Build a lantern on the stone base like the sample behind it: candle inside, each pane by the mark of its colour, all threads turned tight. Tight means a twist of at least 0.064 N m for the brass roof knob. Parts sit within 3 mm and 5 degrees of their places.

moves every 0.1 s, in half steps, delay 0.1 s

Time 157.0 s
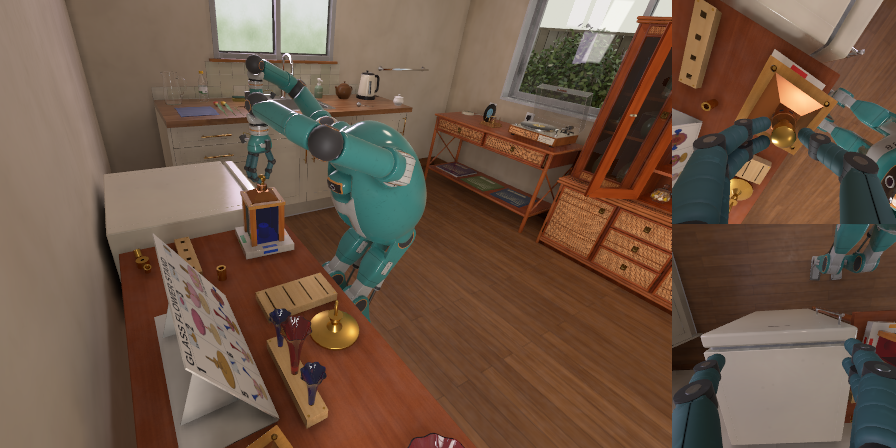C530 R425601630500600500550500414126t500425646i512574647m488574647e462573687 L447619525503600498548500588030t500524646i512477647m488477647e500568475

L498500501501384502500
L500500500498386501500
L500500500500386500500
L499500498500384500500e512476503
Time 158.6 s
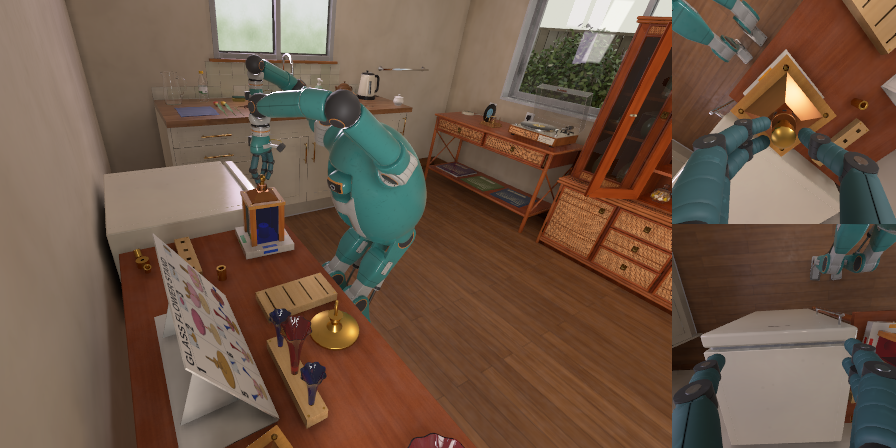C530 R425601630500600500550500414126t500425646i512574647m488574647e462573687 L447619525499600500477500403030t500524646i512477647m488477647e509548483

L500498500500454500500
hold
hold
hold
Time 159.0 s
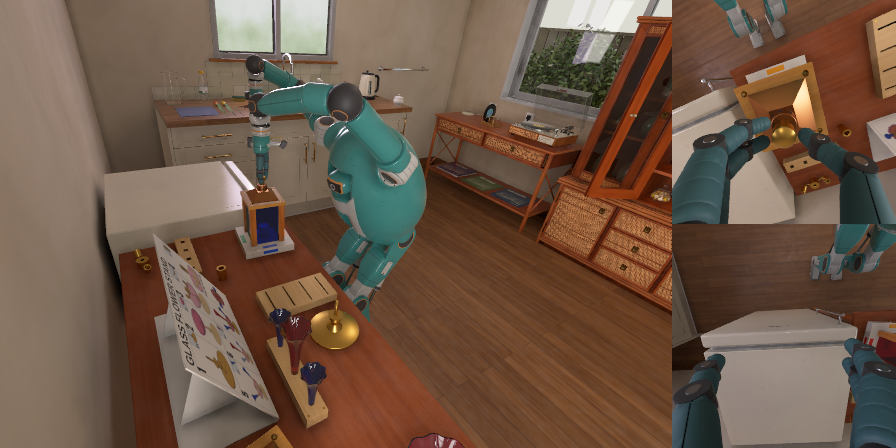C530 R425601630500600501550500414126t500425646i512574647m488574647e462573687 L447619525498600500508500400030t500524646i512477647m488477647e510544486

Lt500495500i500505500m500505500
hold
Lt500495500i500505500m500505500
Lt500495500i500505500m500505500
Lt500501500i500505500m500505500
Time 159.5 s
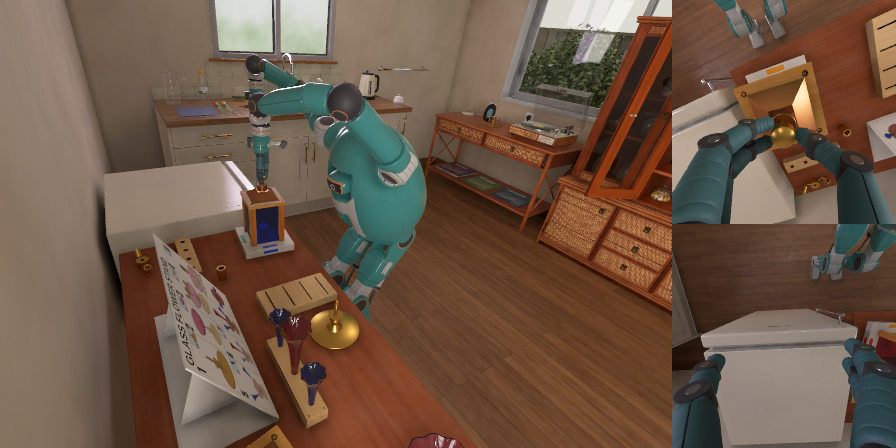C530 R425601630500600500550500414126t500425646i512574647m488574647e462573687 L447619525498600500507500400022t500520646i512482647m488481647e510544486

Lt500501500i500501500m500505500
Lt500493498i500504499m500503499
Lt500486495i500507497m500506497
Lt500481493i500511496m500509496
Lt500484493i500511495m500511495
L500500500500526500500t500484494i500512496
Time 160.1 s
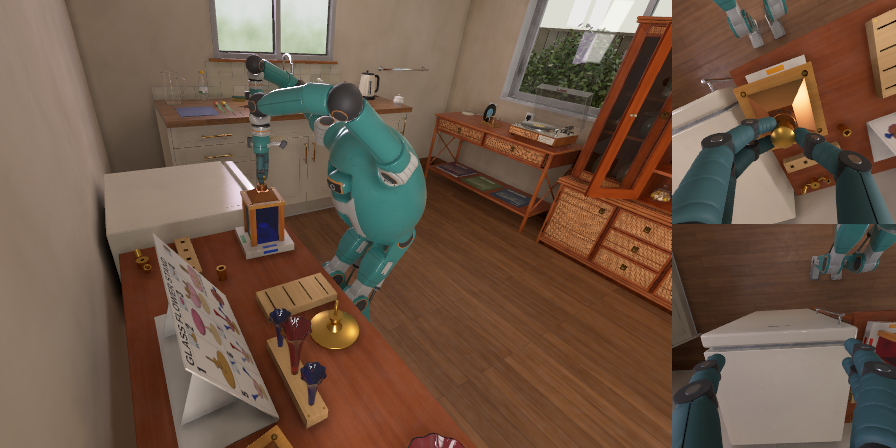C530 R425601630500600500550500414126t500425646i512574647m488574647e462573687 L447619525498600500507500400017t500518645i512484647m488484647e510544486

L500500500500572500500
L500500500500606500500i500512496m500511496
L499500498500618500500
L499500498500618500500e490528480
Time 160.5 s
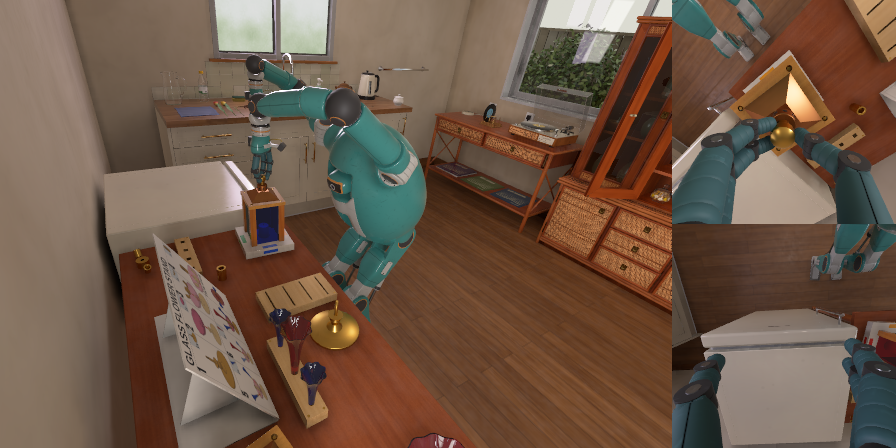C530 R425601630500600500550500414126t500425646i512574647m488574647e462573687 L447619525499600501463500407017t500518645i512484647m488484646e509548482

L498500501500618500500
L498500501500618500500
L500500500500620500500
L499500498500620500500e489526488
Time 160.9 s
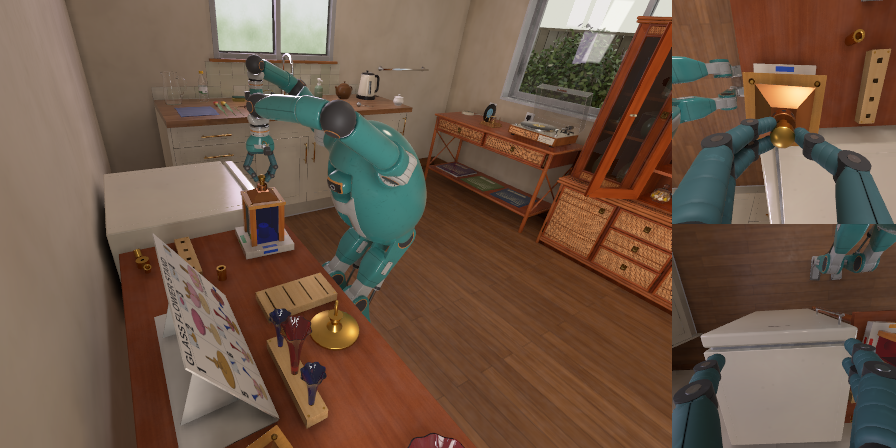C530 R425601630500600500550500414126t500425646i512574647m488574647e462573687 L447619525500600502402501480017t500518645i512484647m488484646e506556478

L500500500500618500500
L500500500500618500500
L500502500502618499500
L500500500502618499500e489522496
